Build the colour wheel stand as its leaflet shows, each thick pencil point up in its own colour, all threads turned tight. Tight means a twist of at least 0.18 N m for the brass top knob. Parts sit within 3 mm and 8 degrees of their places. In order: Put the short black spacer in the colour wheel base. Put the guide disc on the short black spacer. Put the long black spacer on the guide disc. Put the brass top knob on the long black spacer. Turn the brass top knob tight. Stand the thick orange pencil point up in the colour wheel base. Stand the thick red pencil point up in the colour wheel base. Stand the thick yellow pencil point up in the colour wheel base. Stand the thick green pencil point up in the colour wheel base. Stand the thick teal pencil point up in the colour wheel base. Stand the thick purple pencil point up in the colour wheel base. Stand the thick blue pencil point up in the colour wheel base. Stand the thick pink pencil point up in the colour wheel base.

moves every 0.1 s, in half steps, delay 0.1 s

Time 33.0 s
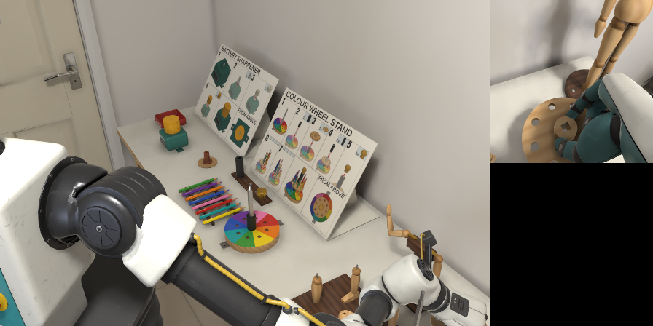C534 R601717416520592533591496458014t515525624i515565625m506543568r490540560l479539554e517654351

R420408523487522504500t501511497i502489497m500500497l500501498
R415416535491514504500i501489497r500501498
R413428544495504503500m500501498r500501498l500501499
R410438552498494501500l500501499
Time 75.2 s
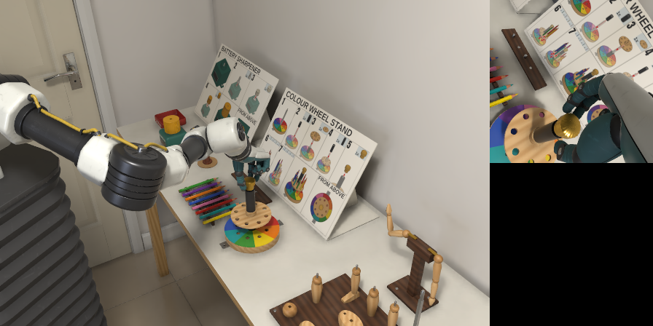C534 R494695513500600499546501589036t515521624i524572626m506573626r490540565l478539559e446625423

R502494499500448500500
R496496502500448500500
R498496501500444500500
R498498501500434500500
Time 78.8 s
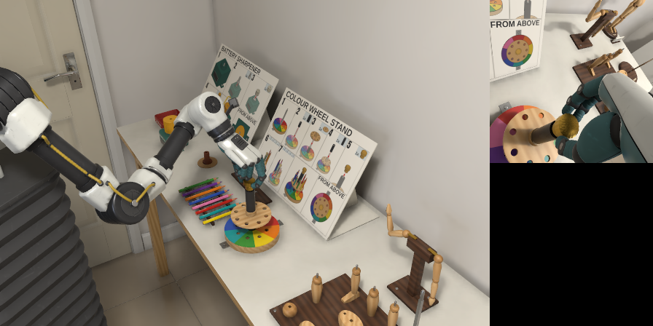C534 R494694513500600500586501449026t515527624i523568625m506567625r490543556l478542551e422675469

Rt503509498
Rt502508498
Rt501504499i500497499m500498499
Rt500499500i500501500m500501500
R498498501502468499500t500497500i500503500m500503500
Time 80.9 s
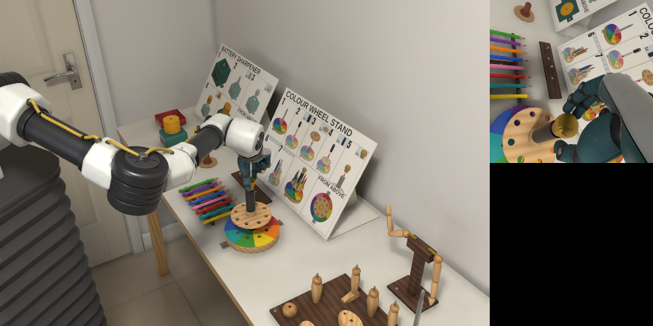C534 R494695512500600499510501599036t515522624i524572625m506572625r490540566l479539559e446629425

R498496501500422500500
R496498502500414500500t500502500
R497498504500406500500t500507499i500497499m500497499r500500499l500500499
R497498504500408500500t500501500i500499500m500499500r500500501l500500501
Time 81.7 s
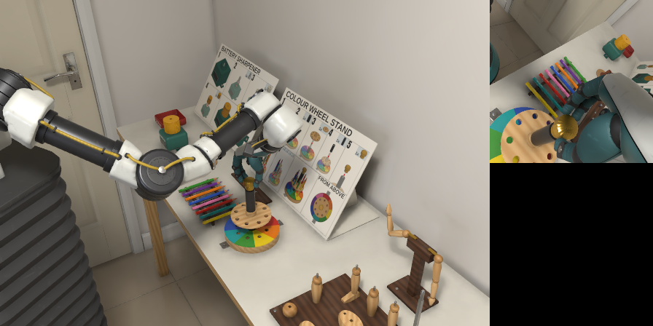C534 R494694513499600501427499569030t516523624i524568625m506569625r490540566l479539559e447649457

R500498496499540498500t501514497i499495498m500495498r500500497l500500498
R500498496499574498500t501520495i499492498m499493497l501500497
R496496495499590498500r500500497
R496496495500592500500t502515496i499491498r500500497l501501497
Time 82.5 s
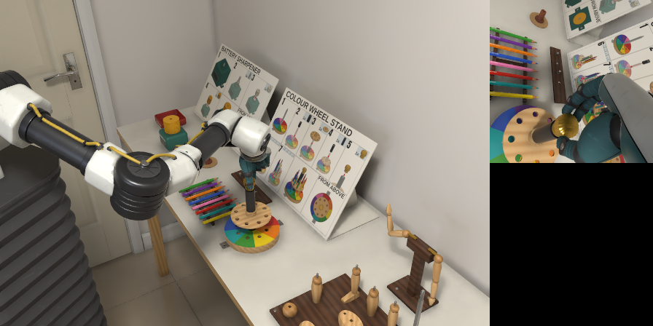C534 R495695513500600499508501600025t514528624i524568625m506567625r490540560l479540555e446633428

R496496500499554498500t503510498i499494499m500495499r500501498l500501498
R494498501499554498500t503509498m500496499r500501498l500501498
R494498501500556500500t503508498
R494498501500558500500t503507499i499495499m500497499r500501499l500501499
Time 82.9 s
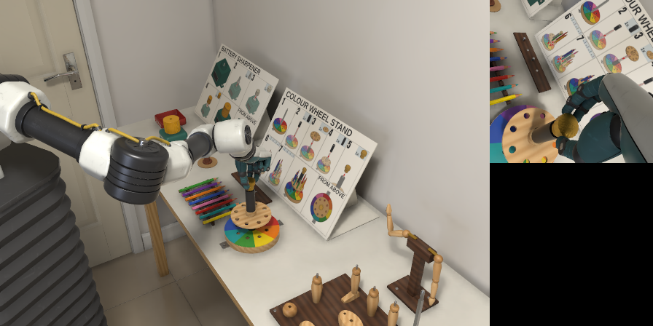C534 R494695513500600499544500590025t515527624i524568625m506567625r490541557l479541552e447622423

R495496503502562499500t503506499
R495496503502568499500r499502499
R496498502499578498500t503506499
R496498502497588499500t503505499m500498499
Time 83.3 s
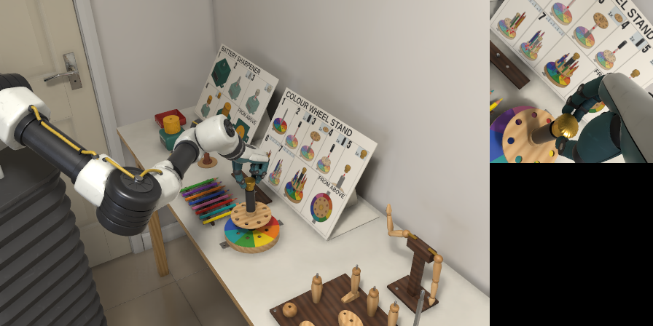C534 R494695512500600501578500562026t515527624i523568625m506567625r490542556l478541551e441638423

R497498504497598499500t502505499r500500501
R497498504500606500500l500500501
R497498504500610500500t501506499
R495498504497616499500t502507499
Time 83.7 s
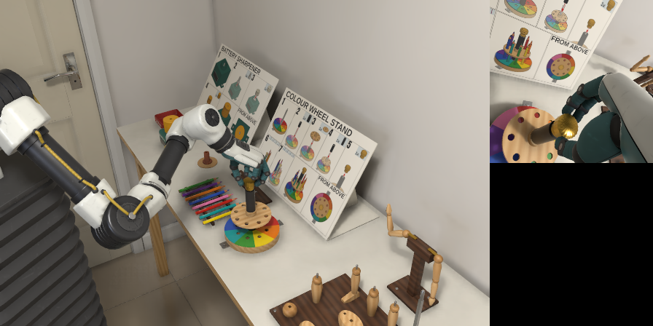C534 R494695513500600501600500499026t515526624i523568625m506567625r490542557l478541552e427668444

R495496504496596500500
R495496504497554499500t502508498r500501499l501500499
Rt502506498m501497499
hold
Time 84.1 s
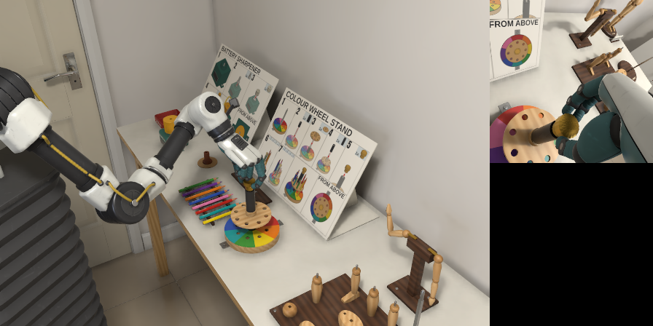C534 R494695513500600500586500449026t515527624i523568625m506568625r490543557l478542552e422675469

Rt503506499
Rt502506499m500497499
Rt500502500i500498500m500499500
R497496504500492500500t500499500i500501500m500501500
R498498501500454500500t500497500i500503500m500503500
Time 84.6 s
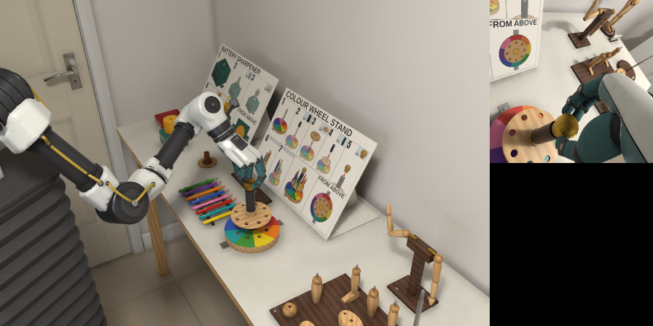C534 R494695513500600500586500449027t515527624i524568626m507568625r490543556l479542551e422675470

R499498498500412500500t500496500i500503500m500503500
R500496496500390500500t500497500
R498494496500388500500t500498500r500499502l500499501
R497494499500394500500m500501500r500500504l501497503
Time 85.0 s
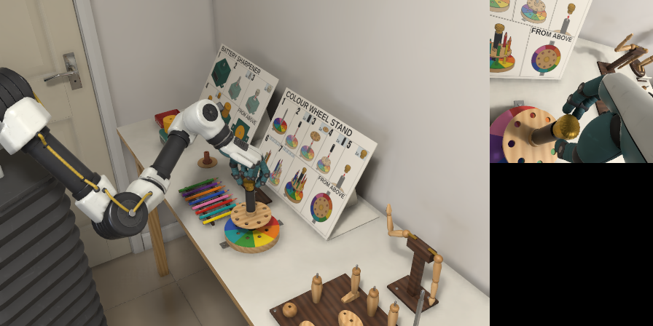C534 R494695513500600499600500495033t515523624i524572626m507571625r490543556l479542551e425672451

R496496502503400501500t500499500r500499504l500498505
R495496504503408501500l500499503
R495496504501422502500r500497504l500500502
R497496504501432502500r500498504l500500502
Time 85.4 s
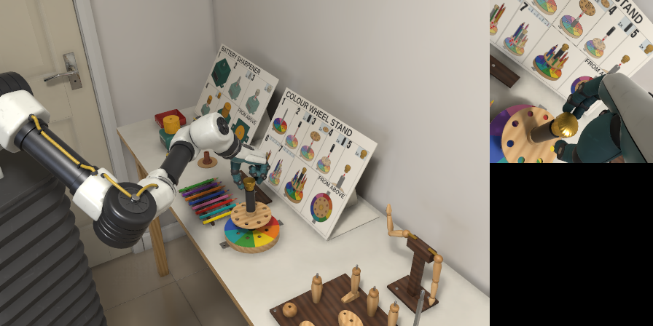C534 R494695512500600499580500560035t514522624i524572626m507572625r490542561l478539555e439645425

R499496503501438502500
R501496502503440501500r500500502l501500502
R503496501502444499500r500500502l501500502
R503496501502446499500
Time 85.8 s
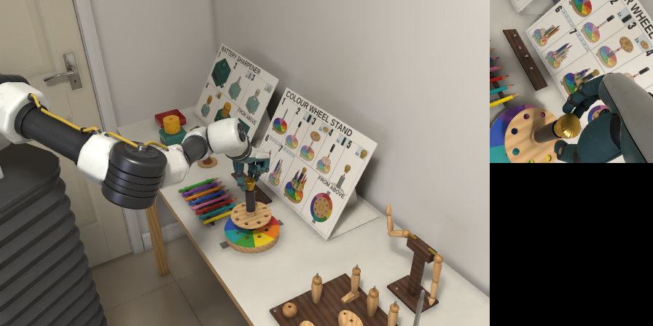C534 R494695513500600499545501589035t514522624i524572626m507572625r490540565l478539557e447622423

R498496501500446500500
R496496502500446500500l500500501
R498496501500436500500
R498496501500426500500
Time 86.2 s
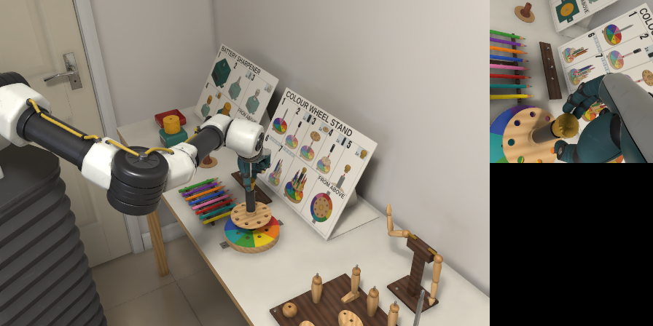C534 R494695512500600500510500600035t514522624i524572626m507572625r490540566l479539559e446630426

R497496504500418500500i500499499
R497498504498412501500t501504499i500496499m500498499r500500499l500500499
R498498501497404499500t501501500i500499500m500499500r500501500l501500500
R496498502500420500500t501504500i500498500m500499500
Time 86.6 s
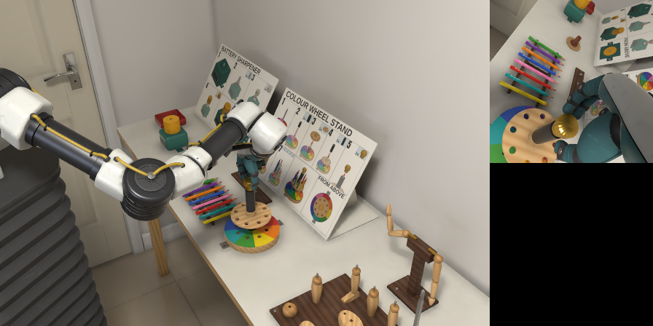C534 R495695513500600501457500590034t515523624i524571625m507572625r490540566l479539559e446645442

R496496502498456501500t501508499i499496500m500497500r500501498l500501498
Rt501515496i499492498m499493498r500500497l500500497
Rt501516496m499493498
R496496495499524498500t501516496i499492498m500494498r500500497l501501498
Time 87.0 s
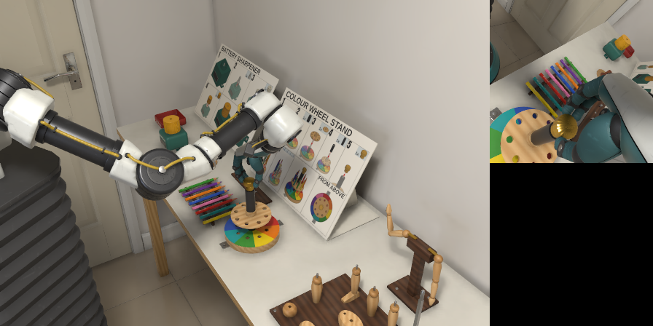C534 R495695513499600501427499568027t516526624i523568625m506568624r490541564l479540557e447649458

R496496497499560498500r500500497l501501498
R496496495499586498500m500496499l501501498
R496496495499592498500r500500497l500500498
R496496497500588500500l500500498
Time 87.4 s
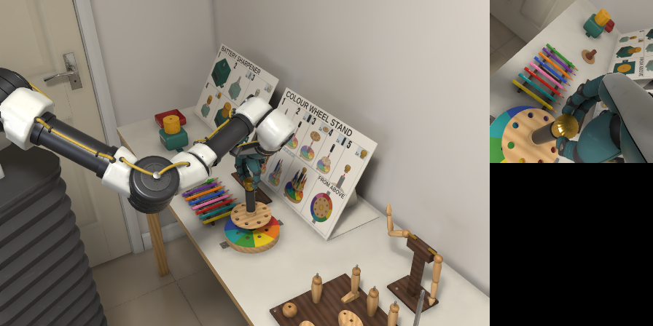C534 R495695513500600500453500589025t514527624i523568625m506566624r490541561l479540555e446646444

R497496499500582500500
R496498500500570500500t504514496r500501497l500501498
R496498500501562497500
R496498500501556497500
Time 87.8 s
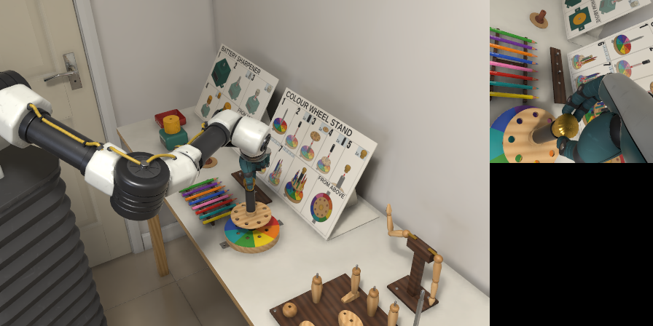C534 R494695513500600499507501600025t514528624i523568625m506567624r490541558l479540553e446632427

R496496500500554500500t504513497i499491498r499501499l500501499
R495498503500554500500
R495498503500558500500
R495496503502562499500
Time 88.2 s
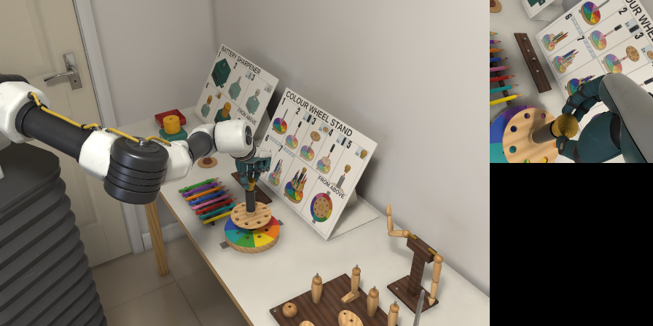C534 R494695513500600499544501590025t515528624i524568625m506567624r490542556l478542551e447623423

R494496501500566500500t504512497i499493498m500496499r500501499
R496498502499574498500
R496498502499586498500t503510497m500496499
R497498504499594498500m500497499
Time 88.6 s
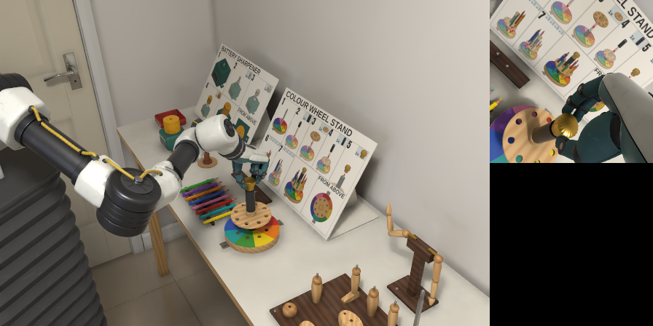C534 R494695512499600500579500561025t516527624i524568625m506567624r490543556l478542551e439643424

R497498504499602498500
R497498504497608499500t502513497i499492498m500496499
R497498504498614501500t502514496i499492498
R496496506498610501500t502516496i499491498m500495499
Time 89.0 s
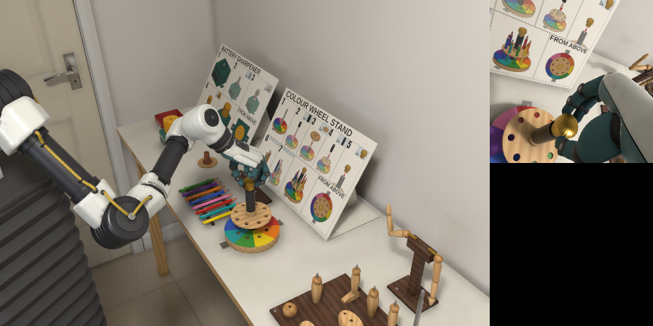C534 R494695512500600501600500497025t516527624i524568625m506566624r490543556l478542551e426671449

R495496504497570499500t503516496
Rm500494498
Rt505514497i498490498
Rt504512497m500494498
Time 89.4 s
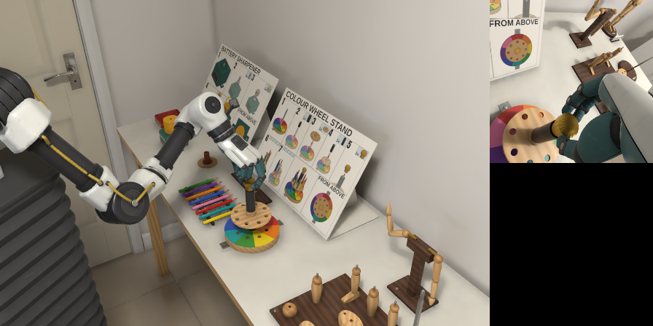C534 R494695513499600500586501449025t514528624i524568625m506567625r490543556l478542551e422675469

Rt504510497i499491498m500495498
Rt501505499i500496499m500498499
Rt499500500i501500500m500501500
R499496503500472500500t499498500i500502500m500502500
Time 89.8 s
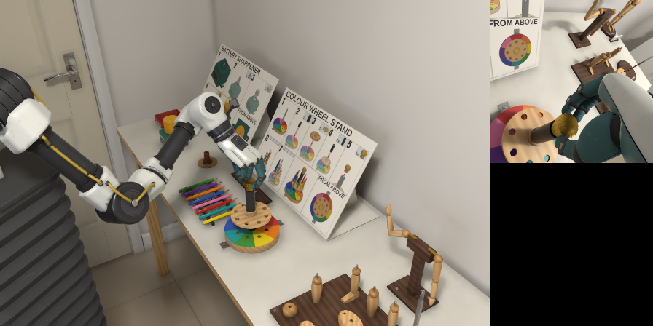C534 R494695513500600500586500449026t515527624i524569625m506567624r490543556l478542551e422675470

R500498500500428500500t500496500i500504500m500504500
R501496497501396497500
R500496496501388497500t500498500i500501500
R498494496502392499500t500498500r500499504l500499503
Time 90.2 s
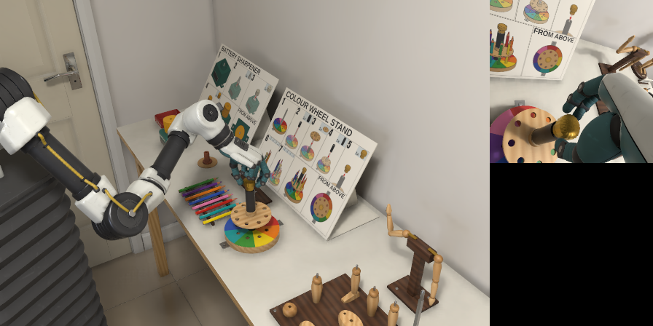C534 R494695513500600499600500497033t515524624i524573626m506571625r490543556l478542551e424673454

R497496499501398502500
R495496503501406502500m500500501r500499503l501497504
R496494506503416501500t500499500m501501501r500499505l500499503
R498494505503428501500r500499505l500500503
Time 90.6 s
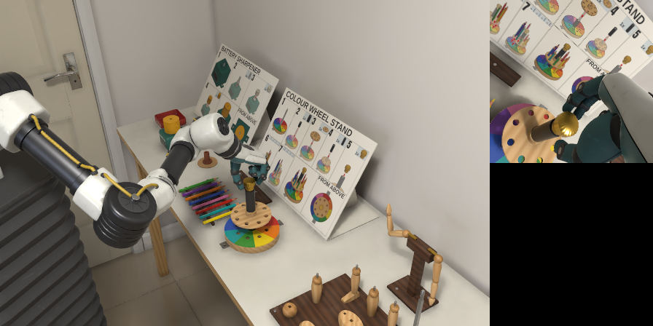C534 R494695512500600499579501561035t515522624i524572626m506572625r490541560l479540554e437649426

R500496504503436501500r500499505l500500503
R501496502500438500500r500500502
R503496501500442500500r500500502
R503494501502446499500l501500501
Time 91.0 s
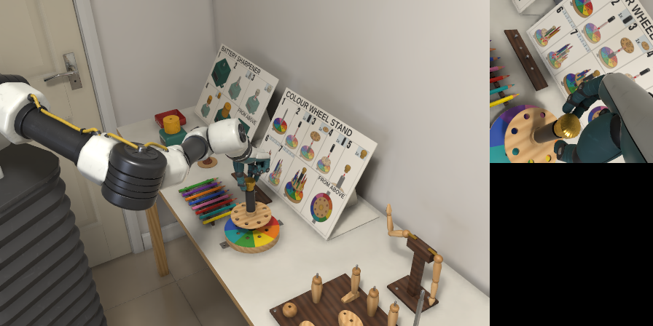C534 R494695513500600499544501590035t515522624i524572626m507572625r490540565l478540558e446624423

R500496500503446501500
R498496501500446500500l500500501
R496498502500440500500
R496498502500430500500
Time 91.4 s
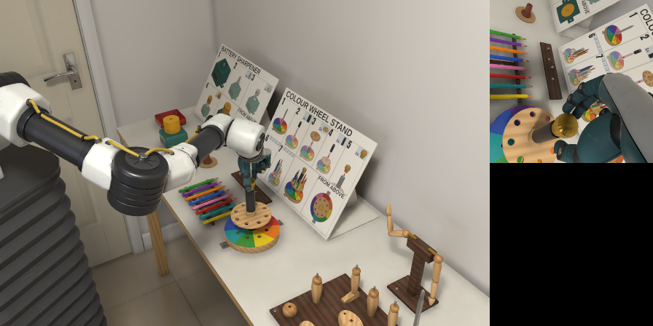C534 R494695513500600500509500600035t515522624i524572626m507572625r490540566l479539559e446629425

R498496501500420500500
R497496504500414500500t500502500i499498500m500498500
R499498503497408499500t501507499i499496499m499496499r500500498l501500499
R496498502498410501500t500502500i500498500m500498500r500499500l501500500
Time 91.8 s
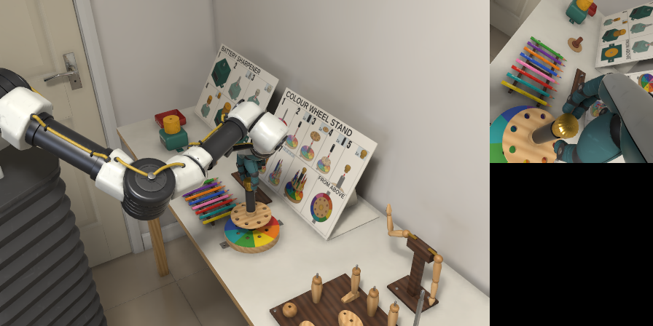C534 R495695513500600501455499589033t515523624i524571625m507571625r490540566l478539559e446644439

R495496503498440501500t500506499i500496499m500497499r500500499l501500499
Rt501511498i499494499m500495499r500500497l500500497
Rt501516496i499493498m500493497
R498498496499510498500m500495498r500500497
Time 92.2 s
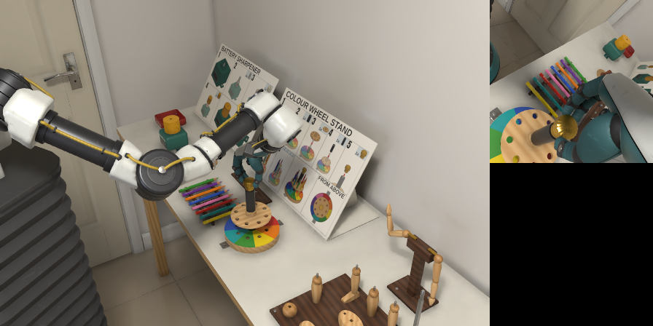C534 R495695513499600501427499568026t516526624i523567625m506567624r490540564l479540557e447649458

R498498496499544498500t501516496i499492498m500494498r500500497l501501498
R498498496497580499500l501501498
R496496495497592499500r500500497l501501498
R496498497500590500500r500501497l500500498
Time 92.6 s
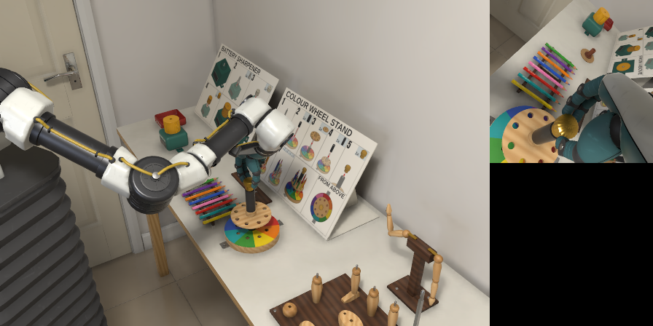C534 R495695513500600500455500589025t515527624i523567625m507566624r490540560l479540554e446647447

R496498497502586499500l500500498
R497498499501576497500
R497498499499564498500t503514496r499501498l500501499
R497498499500558500500
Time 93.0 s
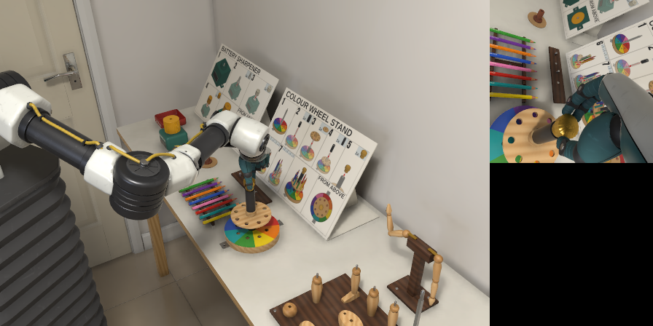C534 R494695513500600500509500600025t514527624i523567625m506567624r490541558l479541552e446633427

R497498499500556500500r500501499l500501499
R496498500500556500500t504513496r500502499
R494498501499558498500
R494498501499562498500
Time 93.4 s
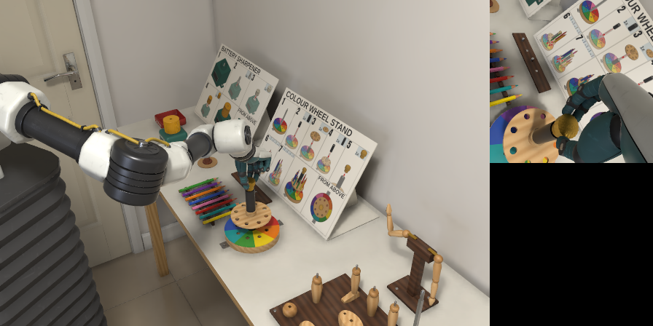C534 R494695513499600500546501589025t515527624i523567625m506567624r490543556l478542551e447623423

R496498502499564498500
R496498502499572498500
R496498502499582498500
R496498502499592498500
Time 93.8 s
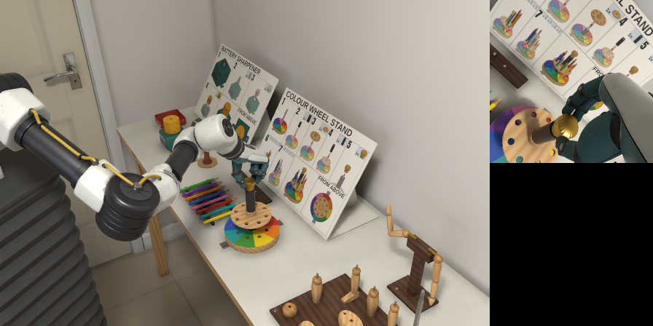C534 R494695513500600500581500559025t515527624i523567625m506567624r490543556l478542551e440642424

R496498502499600498500
R496498502500608500500
R497498504498612501500t503515496
R497498504498614501500
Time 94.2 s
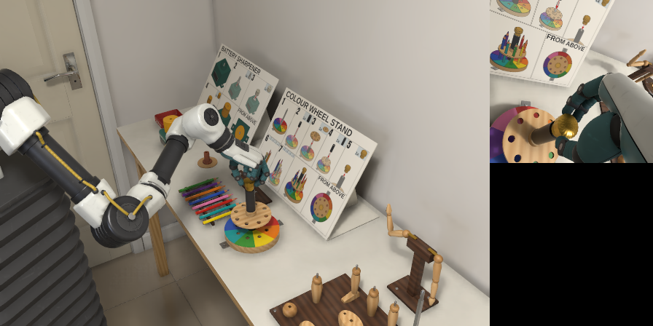C534 R494695513500600501600500493025t516527624i523567625m506566624r490543556l478542551e426670447

R495496504496584500500
R495496504497540499500
R496496502497510499500
hold
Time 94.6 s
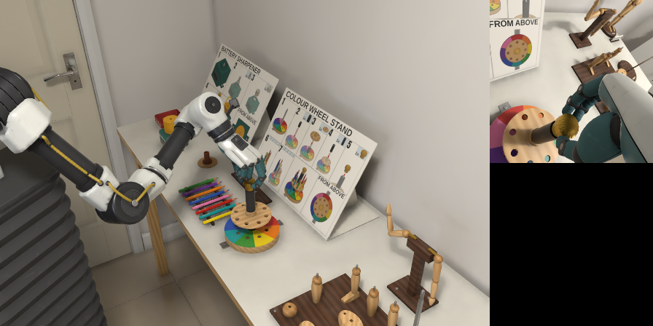C534 R494695513500600500586500449025t515527623i523568625m506567624r490543556l478542551e422675469

hold
Rt502508498i499494499m500496499
R499498503500494500500t500501500i500499500m500499500
R498498501500456500500t500498500i500502500m500502500
R500498500500412500500t500497500i500503500m500503500
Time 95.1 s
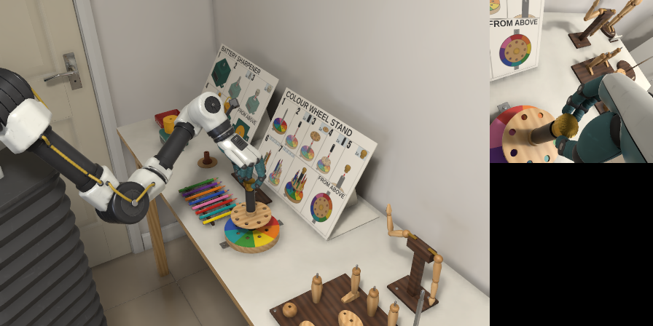C534 R494695513500600500587500450026t515527624i523568625m506567625r490543556l478542551e422675470

R499496498500390500500
R500494496502386499500i500501500
R499496498502394499500
R496496500502402499500i500499500
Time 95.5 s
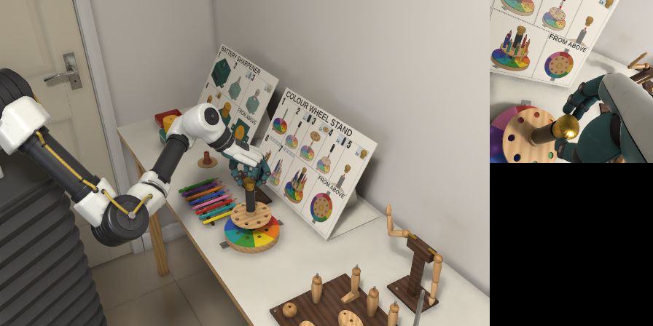C534 R494695513500600499599500515032t515524624i523571625m506570625r490543556l478542551e428668443

R495494504503410501500t500499500r500499501l500499501
R497494504501420502500t500498500i500501500m500501500r500500503
R500496504501432502500r500500503l500499501
R501496502500436500500r500500503l500500501
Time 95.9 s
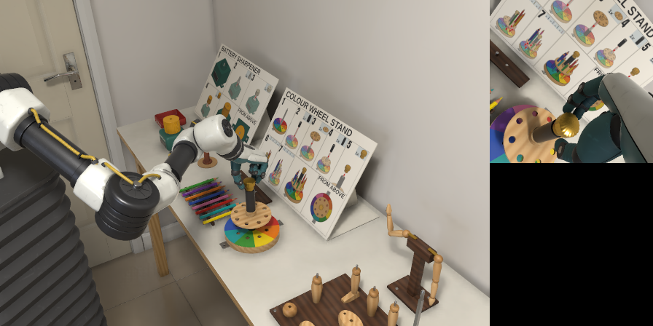C534 R494695512500600499571501571033t515523624i523571625m506571625r490543557l478541552e441637423

R503496501502438499500l500500502
R504494500502442499500
R503494501502446499500r500498503l500500503
R498496501500446500500m500501500r500498503
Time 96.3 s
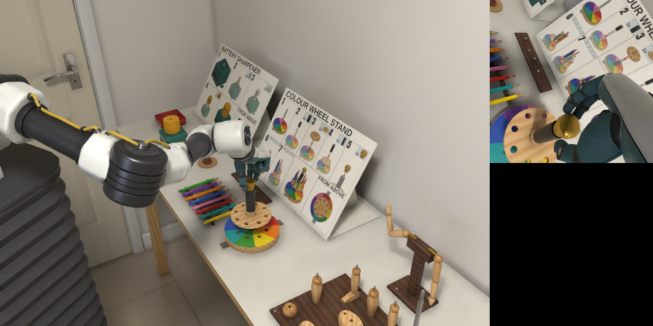C534 R494695513500600500535500594035t515522624i523572625m506571625r490543560l478541553e447624423

R496498500500444500500r500498503l501498503
R496498502500434500500t500499501m500501501r500499503l501498503
R498496501500424500500r500500502l501499503
R497496504498416501500r500500502
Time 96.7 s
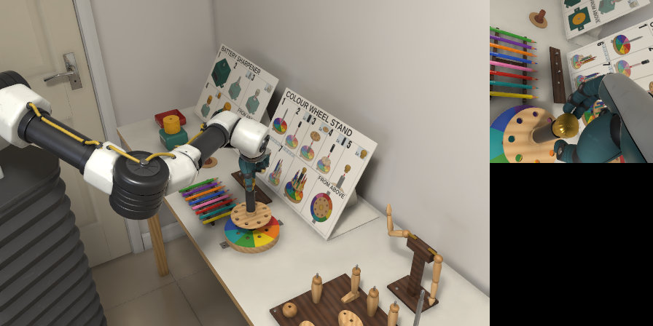C534 R495695512501600500496500600035t515522624i523572625m506572625r490540564l478539557e446635428

R499498503498408501500t500506499i500497500m500497499
R497498504498404501500t500502500i501500500m500499500l500500501
R496498502500426500500t500506499i500498500m500497499
R496496500t500499500m500499500
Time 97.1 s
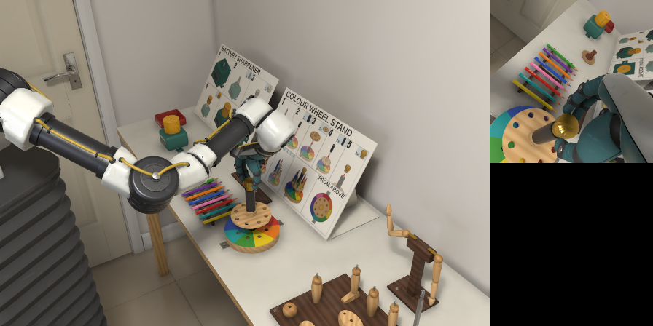C534 R495695513500600501439499579031t515525624i524570625m506571625r490540566l479539559e447648451

R496496495497492499500t500506499i499497500m500497499r500500499l500500499
Rt500512497i499494499m500495499r500500497l501500497
R498498496497528499500t501517496i499493498m500493498
R499498498499566498500r500500497l501501497
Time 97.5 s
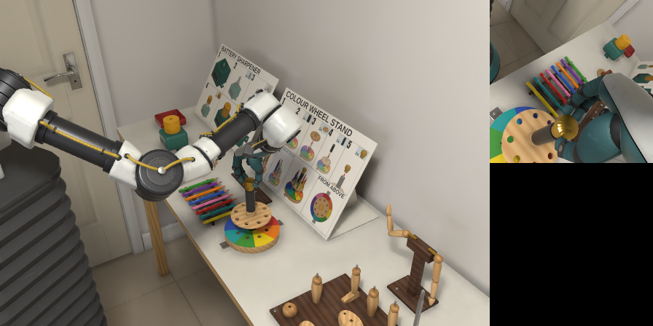C534 R494695513500600501427500569027t515526624i523568625m506568624r490540565l479539558e447649457

R498496496499592498500t502516496i500493498m500494498r500500497l501501498
R496496497500592500500l500500498
R496496497500586500500t502514496r500500497l500500498
R496496500502578499500l500500498
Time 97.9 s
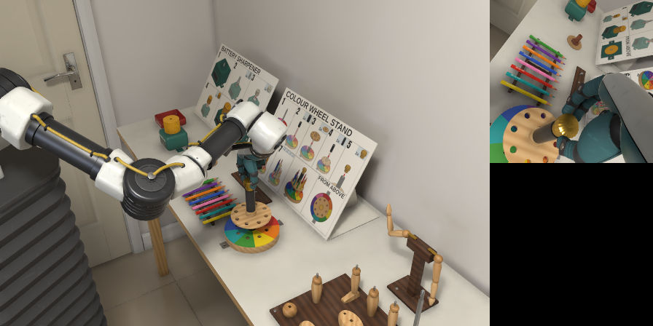C534 R495695513500600499471501596025t514528624i524568625m506568624r490540561l479540555e446643437

R496498500502568499500r500501497l500501498
R496496502502560499500
R498496501499556498500
R496498502499554498500t504514497r500501499l500501499
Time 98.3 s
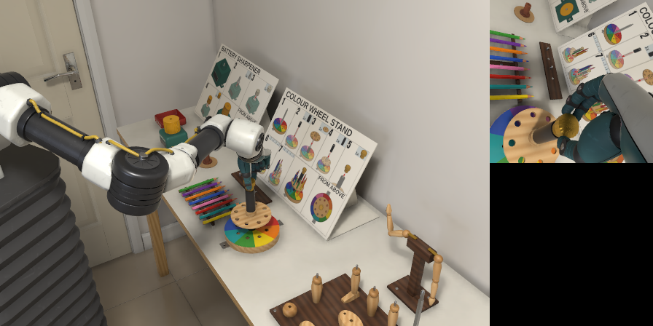C534 R494695513500600500520500598025t514528624i524568625m507568624r490541558l479541553e447627425

R496498502500558500500
R496498502500560500500
R496498502500562500500t505514496r499501499l500501499
R496496502499568498500
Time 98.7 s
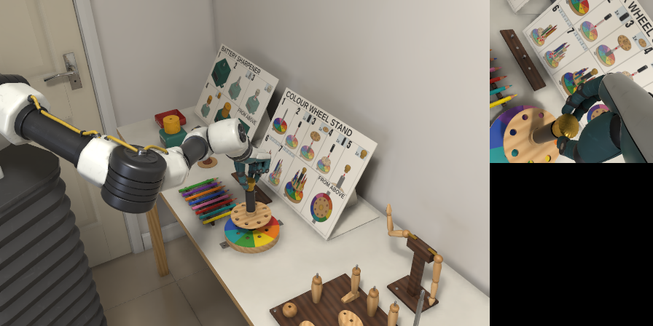C534 R494695513499600500556501583025t514528624i524568625m507568624r490541557l478541552e445628422

R496498502499578498500t505513497i498493499r499501499
R497498504499588498500t504512497r500501499
R499498503499596498500m499494498
R499498503497604499500
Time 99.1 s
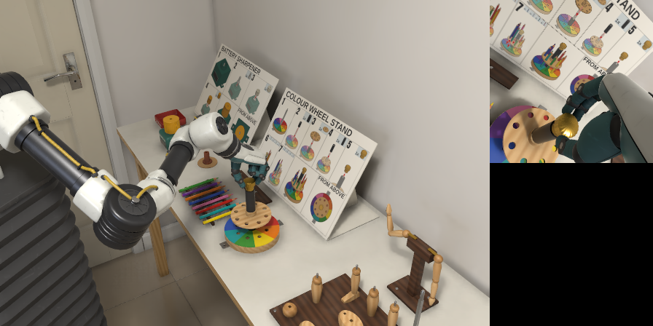C534 R494695512500600501590500544025t516528624i524568625m507567624r490542556l478542551e435654430

R497498504498610501500t502511497i499494498m500496499
R498498505498616501500t501511497m500497499
R495498504497598499500t501510497
R495496504496556500500t502512497
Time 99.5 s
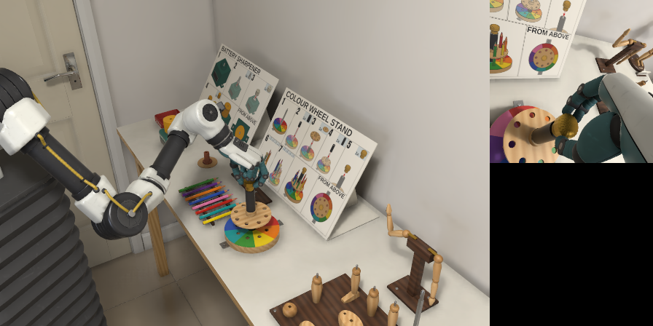C534 R494695513500600502596501471025t515527624i523568625m506567624r490543556l478542551e423675460

Rt504513496i499493498m500495498
Rt504514496i499492498m500494498
Rt504515496i499491498m500493498
Rt502512497i499493499m500495499
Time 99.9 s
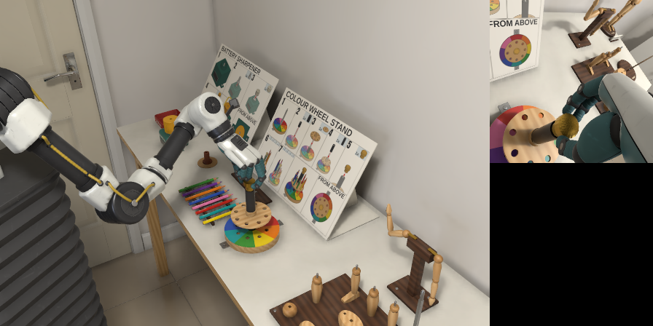C534 R494695513500600500586500449025t515528624i523568625m506567624r490543556l478542551e422675470

Rt501505499i500497499m500498499
R498496501500496500500t500499500i500501500m500501500
R498498501500460500500t500497500i500503500m500503500
R500498500500416500500
R500496496500390500500
